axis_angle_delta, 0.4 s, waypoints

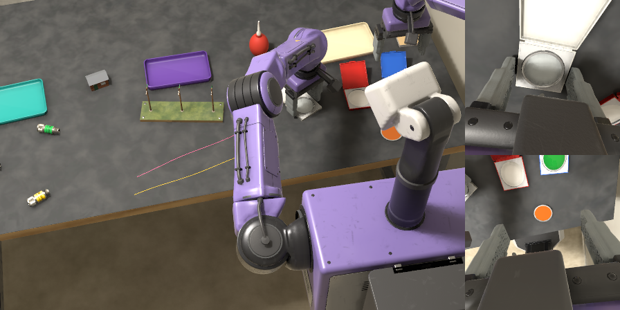R 566 -155 210, 0 0 -100, 0 -100 0, 94. L 602 56 21, 0 0 -100, 49 -87 0, 68. Camera -591 352 1558, 57 -5 -82, -14 -99 -4

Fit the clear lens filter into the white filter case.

right position: 0.0 0.0 0.0
left position: -0.9 0.3 5.8; rotation: 0.95 -0.13 0.27 0.1; gripper: 9.4
